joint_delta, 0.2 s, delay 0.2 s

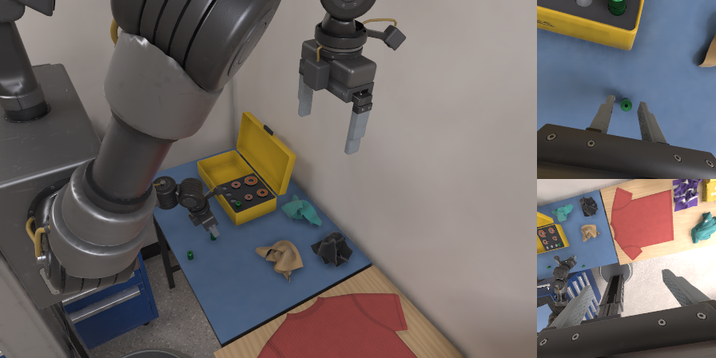R joints 161 22 -138 95 -80 61 140, 446 -280 741, 0 0 -100, 0 -100 0, 110. L joints -3 11 -20 98 -10 -76 31, 428 202 49, 29 0 -96, 0 -100 -1, 38. Torso joints 931. Base. Camera 88 -672 1072, 41 64 -65, 85 -52 3

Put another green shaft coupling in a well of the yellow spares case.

R500499500499500501499500 L507510474451511548514500 B500500500
